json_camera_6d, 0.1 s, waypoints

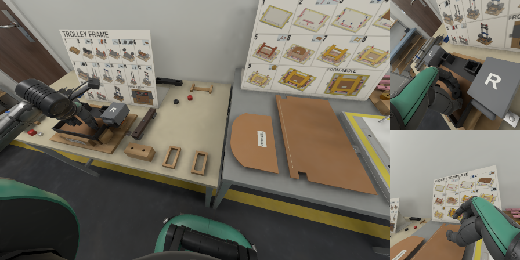R 415 -51 259, -72 -5 69, 21 -97 15, 17, tips 15 24 124, 15 69 126, 7 43 74, -10 40 66, -21 39 60. L -390 -19 498, 7 60 80, 74 51 -44, 22, tips 15 -29 124, 24 -66 125, 6 -65 125, -9 -41 66, -21 -39 60. Base. Head 14 40. Camera 1189, -6 -60 -80
{"right": {"position": [0.415, -0.051, 0.259], "rotation": [-0.658, -0.256, -0.708, 0.210, -0.965, 0.155], "gripper": 0.017, "thumb": [0.015, 0.024, 0.124], "index": [0.015, 0.069, 0.126], "middle": [0.007, 0.043, 0.074], "ring": [-0.010, 0.040, 0.066], "little": [-0.021, 0.039, 0.060]}, "left": {"position": [-0.390, -0.019, 0.498], "rotation": [0.672, -0.619, 0.407, 0.738, 0.511, -0.442], "gripper": 0.022, "thumb": [0.015, -0.029, 0.124], "index": [0.024, -0.066, 0.125], "middle": [0.006, -0.065, 0.125], "ring": [-0.009, -0.041, 0.066], "little": [-0.021, -0.039, 0.060]}, "base": [0.000, 0.000, 0.000], "head": [0.249, 0.692]}

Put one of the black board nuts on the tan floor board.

{"right": {"position": [0.415, -0.051, 0.260], "rotation": [-0.651, -0.260, -0.713, 0.210, -0.965, 0.160], "gripper": 0.017, "thumb": [0.015, 0.024, 0.124], "index": [0.015, 0.068, 0.125], "middle": [0.006, 0.043, 0.074], "ring": [-0.010, 0.040, 0.066], "little": [-0.021, 0.039, 0.059]}, "left": {"position": [-0.390, -0.019, 0.498], "rotation": [0.815, -0.491, 0.307, 0.576, 0.631, -0.520], "gripper": 0.017, "thumb": [0.015, -0.034, 0.123], "index": [0.023, -0.063, 0.124], "middle": [0.006, -0.064, 0.125], "ring": [-0.009, -0.041, 0.066], "little": [-0.021, -0.039, 0.060]}, "base": [0.000, 0.000, 0.000], "head": [0.258, 0.693]}
